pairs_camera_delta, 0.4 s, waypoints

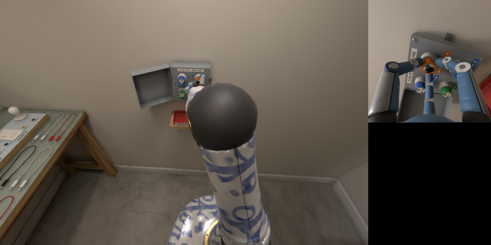R 67 -186 720, 7 -73 68, -24 65 72, 28, tips 0 -24 146, 18 11 145, -18 9 145. Base. Camera 676, 0 -68 -73

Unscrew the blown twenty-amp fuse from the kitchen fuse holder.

position x=+2 y=+0 z=+0 rotation rx=+1.3 ry=-10.6 rz=+9.8 grip=+5 thumb thumb_x=+0 thumb_y=-2 thumb_z=-1 index index_x=+3 index_y=+1 index_z=-1 middle middle_x=-2 middle_y=+2 middle_z=-1 | base forward=+0 left=+0 turn_left=+0.0
